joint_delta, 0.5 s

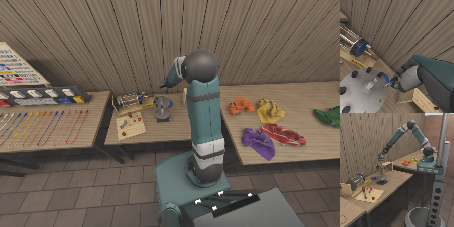R joints 0 31 107 4 5, 652 13 296, 2 6 -100, 100 -8 2, 2, tips 15 35 124, 16 59 125, 7 45 62. Torso joints 704. Camera 10 154 926, 56 -15 -82, -26 -96 0

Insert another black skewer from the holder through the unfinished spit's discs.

R500528505465500498t501512496i501489496m500500500
